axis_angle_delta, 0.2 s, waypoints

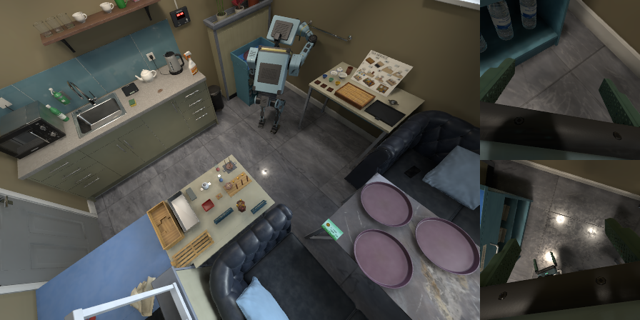R 635 -113 991, 29 -3 -96, -4 -100 1, 110. L 416 87 423, 80 14 -58, 17 -98 0, 110. Base. Camera -1857 -464 2222, 43 26 -86, 36 -93 -10

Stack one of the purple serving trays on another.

right position: -0.1 -0.1 0.1; rotation: 0.58 -0.80 -0.17 0.1
left position: -0.1 -0.1 0.1; rotation: 0.86 0.44 -0.27 0.1
base: -1.3 -0.7 -2.0
